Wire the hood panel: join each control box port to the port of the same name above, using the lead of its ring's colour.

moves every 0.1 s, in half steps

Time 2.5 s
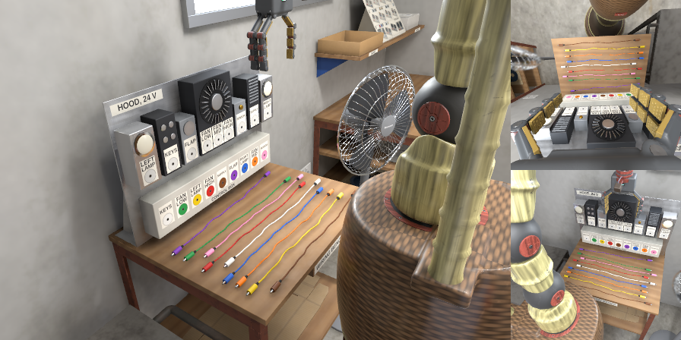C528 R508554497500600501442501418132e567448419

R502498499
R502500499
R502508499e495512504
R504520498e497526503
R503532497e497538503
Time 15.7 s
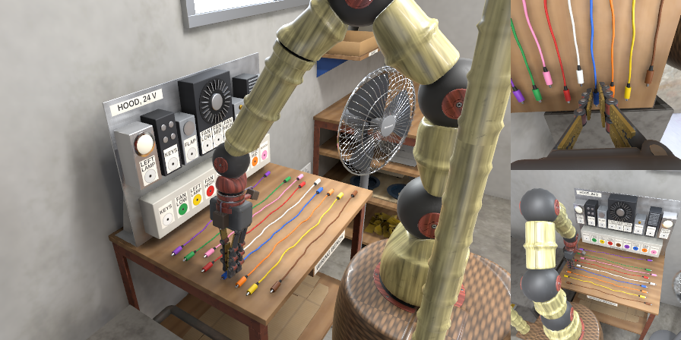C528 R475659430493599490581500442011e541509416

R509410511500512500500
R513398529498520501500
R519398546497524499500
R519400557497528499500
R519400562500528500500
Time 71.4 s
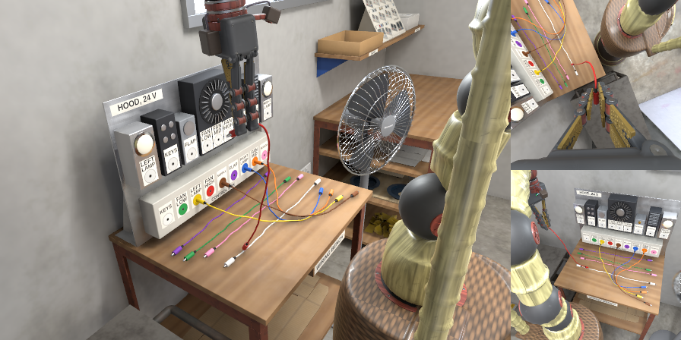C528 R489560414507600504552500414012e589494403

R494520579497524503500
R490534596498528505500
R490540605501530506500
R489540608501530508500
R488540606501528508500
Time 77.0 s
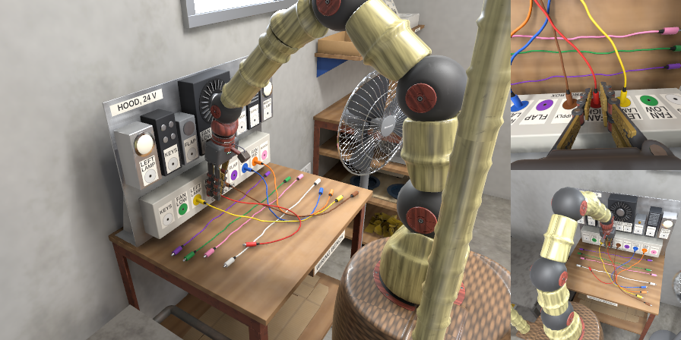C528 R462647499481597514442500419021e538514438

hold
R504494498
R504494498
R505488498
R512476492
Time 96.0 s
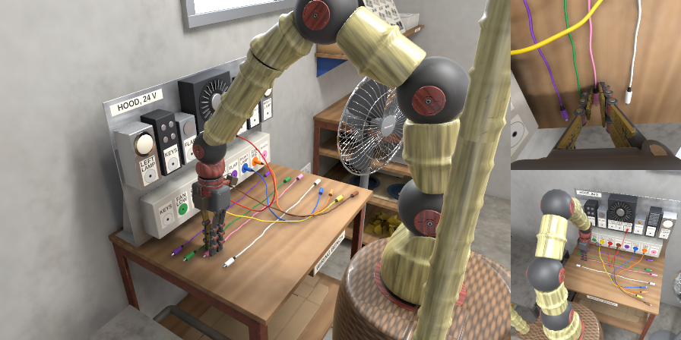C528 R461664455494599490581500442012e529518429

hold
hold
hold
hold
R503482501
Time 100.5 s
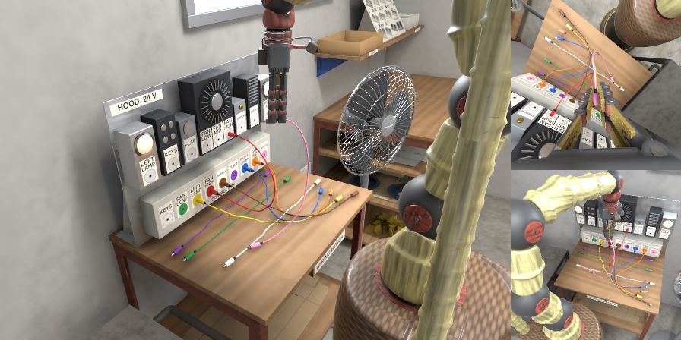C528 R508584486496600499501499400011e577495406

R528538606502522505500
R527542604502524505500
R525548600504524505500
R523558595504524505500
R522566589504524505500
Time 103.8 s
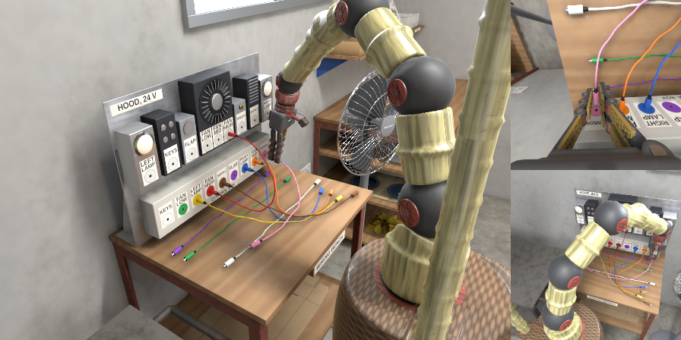C528 R509647556484598511442500419011e554522466

R493498503
R489498505
R488498503
R491494504
R493494503
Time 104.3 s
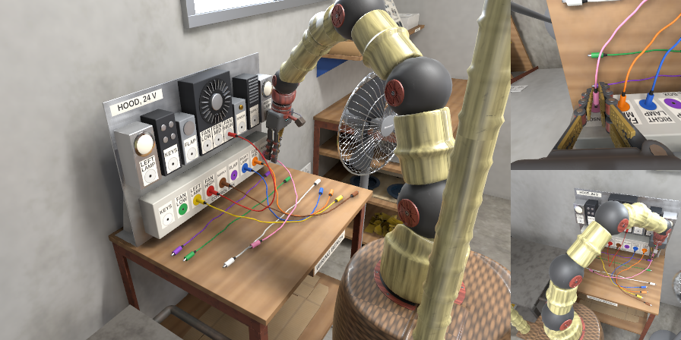C528 R507647558484598511442500419011e553524468

R493492503
R489492505503500501500
R486490508503500503500
R484488509504500505500
R481486511505500506500
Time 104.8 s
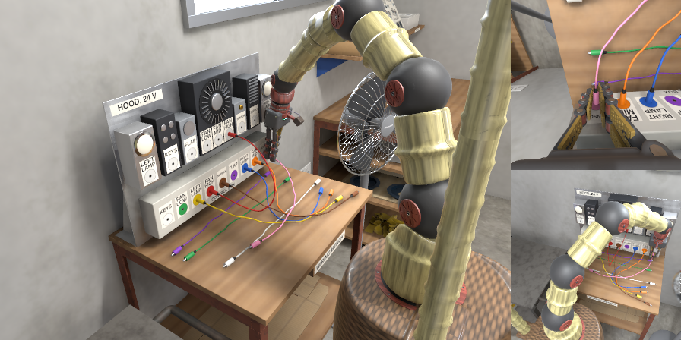C528 R506647559484598511442500419011e552524469

R478486514
R482488513505500506500
hold
hold
R495492502
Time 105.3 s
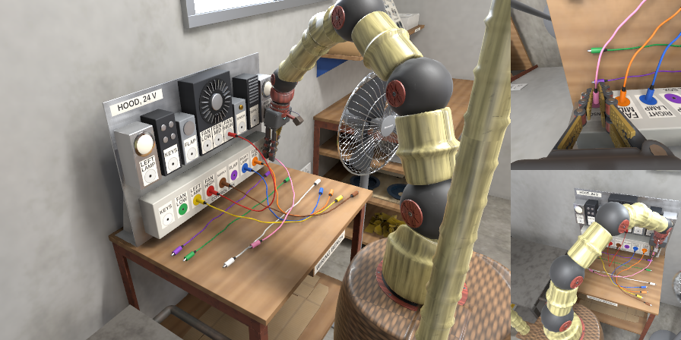C528 R505646559483598512442500419011e551525469

R503496497504500505510
R504496494504500505508
hold
hold
hold
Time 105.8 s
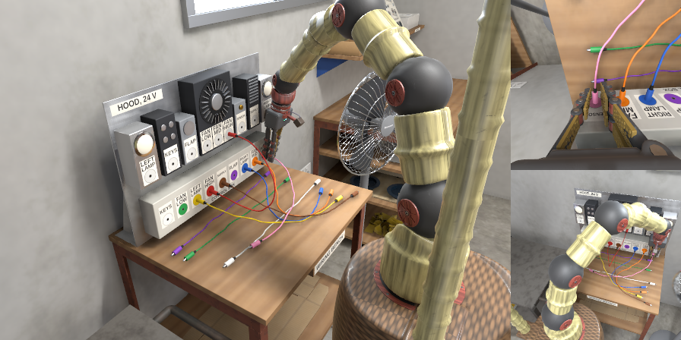C528 R505647559481597514442500419020e553523467

R503494497500500500500
R503494497
R505488496
R511476491
R526458480
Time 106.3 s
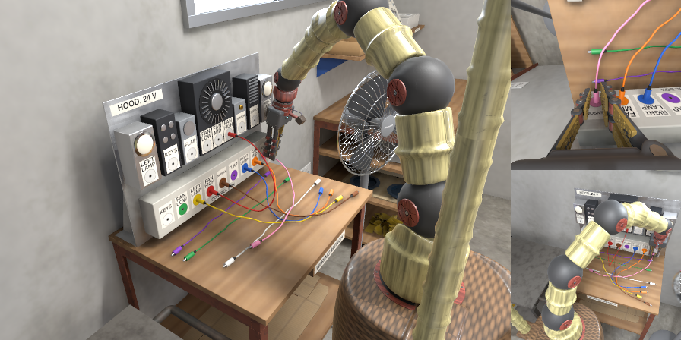C528 R507644558481597513442500419020e554522466

R536446468500498500500
R537444460500492500500
R529450452499484498500
R512452438498474496500
R494450424498466496500
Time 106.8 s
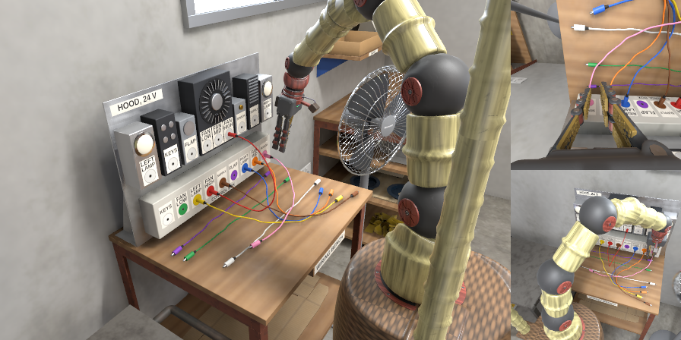C528 R513631546480597511454501411020e560513454

R483446413498462496500
R479444409498462496500
R476444408497462497500
R478446407497460497500
R477454405498460496500
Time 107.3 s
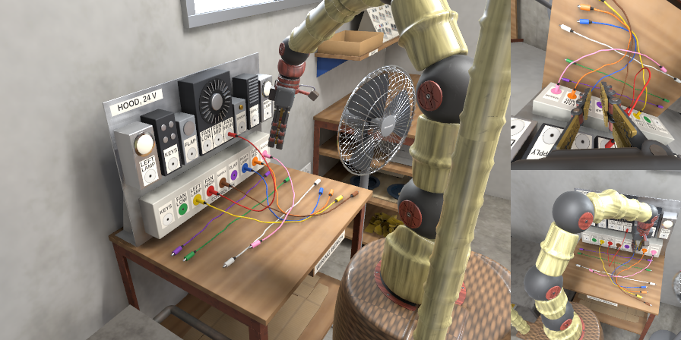C528 R508618523481598504486501401020e563504437

R477462403498460496500
R476478401498460496500
R475494400498460496500
R474508398498462496500
R476514397498462496500
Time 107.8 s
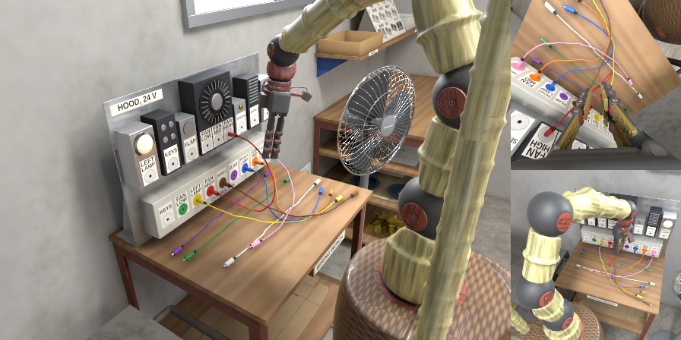C528 R502616497484599498521501402020e566500423

R476516397498460496500
R476518397498460496500
R476518397499460498500
R476518397499462498500
R478514407499466498500
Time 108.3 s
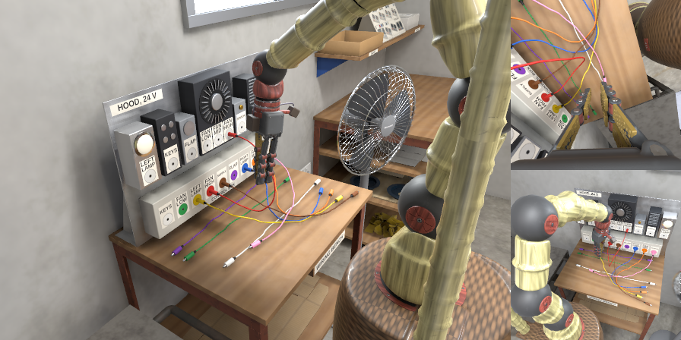C528 R495621470490599494553500415020e569499414

R482512420499472498500
R486508445500482500500
R493504466
R498500486498498501500
hold
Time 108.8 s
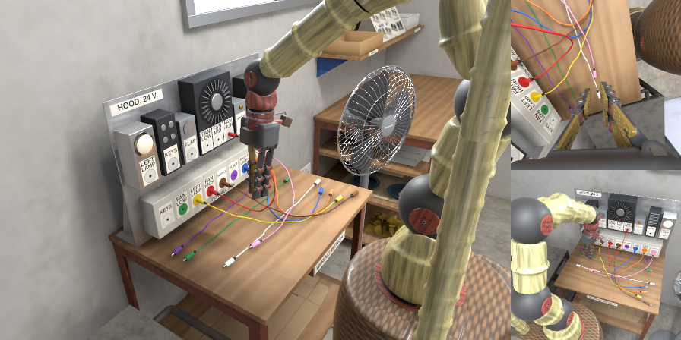C528 R493623460491599493562500422020e570499411

hold
hold
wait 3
R503496503
hold
hold
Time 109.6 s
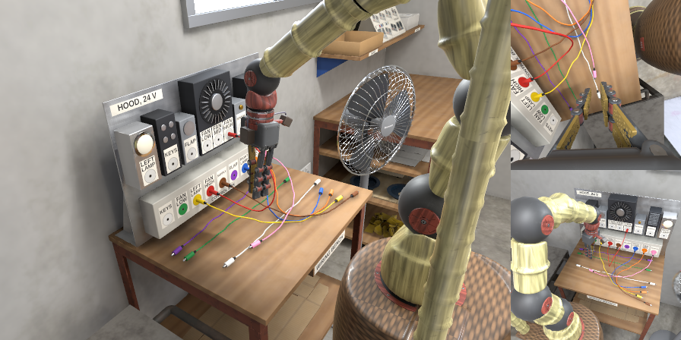C528 R493623460491599493562500422020e570499411

hold
R502512499
R497528499500498500500
R492554497500494500500
R489572494500492500500
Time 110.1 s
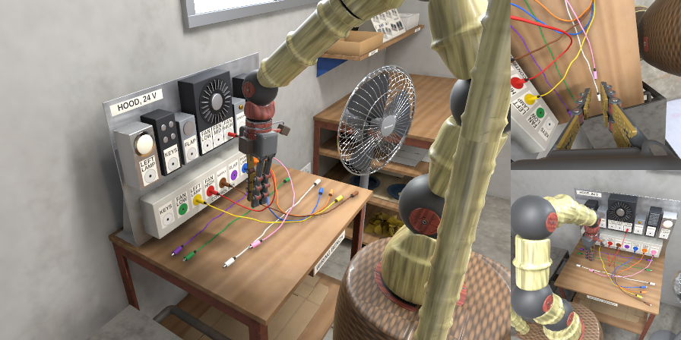C528 R491631460492599492564499423020e566501413

R489576494501494502500
R491566495501494502500
R497544497
R499526498
R499510498
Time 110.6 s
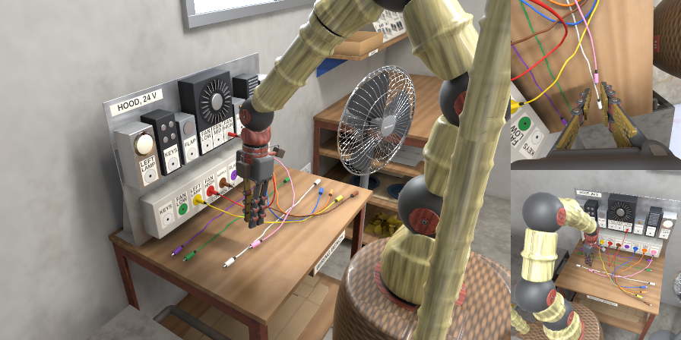C528 R489645459492599492567500426020e557504419

R502502499
hold
hold
R505510502
R511524504
R517542508500502500500
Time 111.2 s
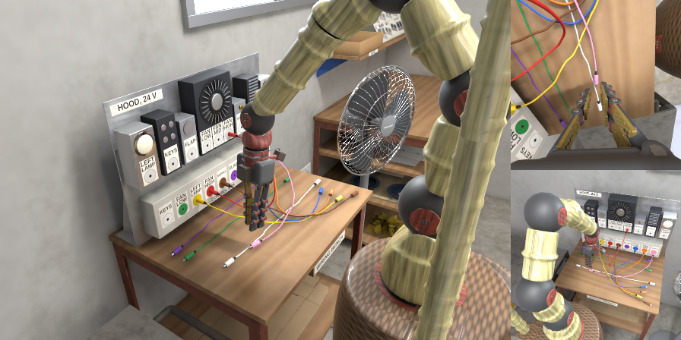C528 R490648459491599492567500426020e556506421

R519550509
R518548507500502500500
R513536505
R508526503
R507522501
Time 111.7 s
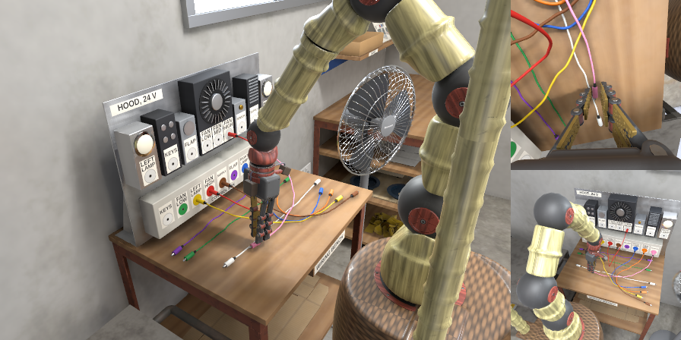C528 R493659461491599492566500425020e551509425

R505516502
R505514502
R503512503
R503510501
R503504501
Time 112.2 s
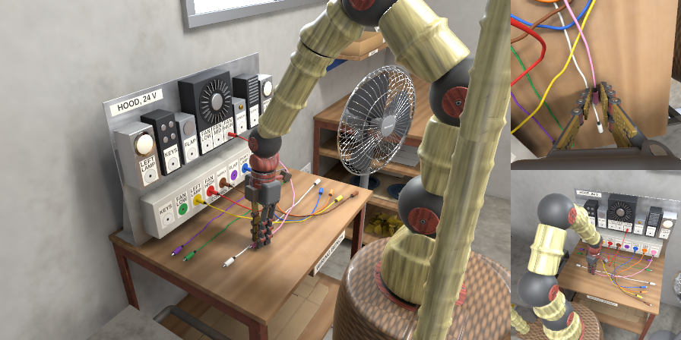C528 R493663461491599493566500425019e549511427

R504504498
R504504498498500501481
hold
hold
R504504498499500498500
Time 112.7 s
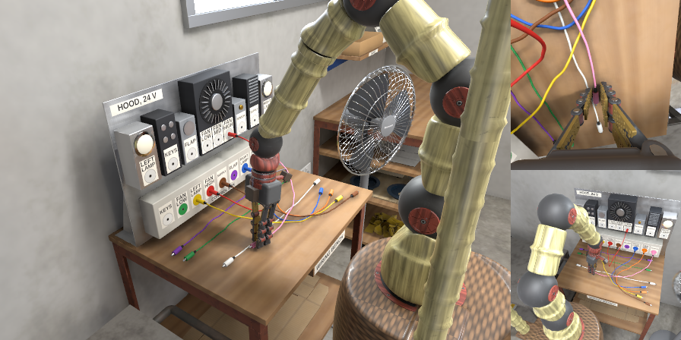C528 R493663461490599493566501425018e549511427

hold
hold
hold
hold
hold
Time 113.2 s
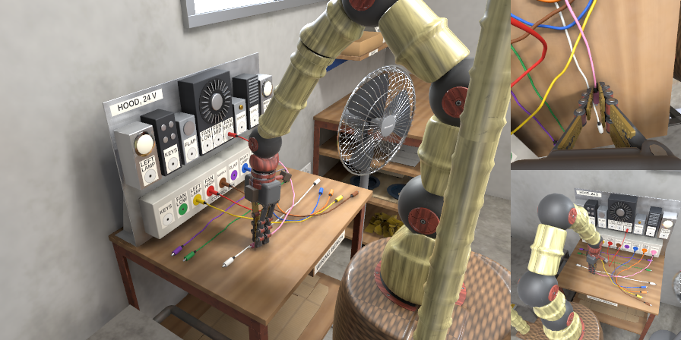C528 R493663462491599493566501425012e549511427

hold
R507484497
R509464496497502499500
R516446502500506500500
R531440506500512500500
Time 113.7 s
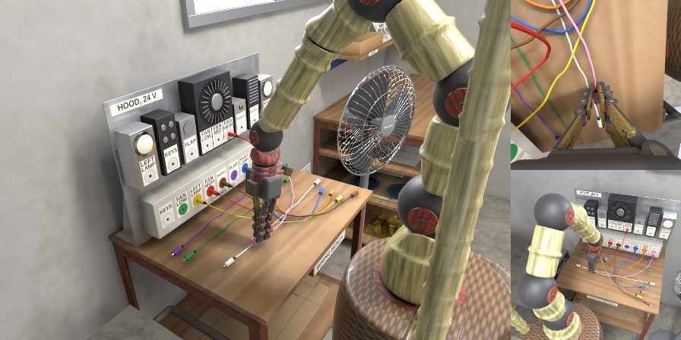C528 R494657461491599492564500423011e553508424

R553440511498522501500
R572440514498532501500
R575436517498536501500
R567428518498538501500
R550426528498538501500
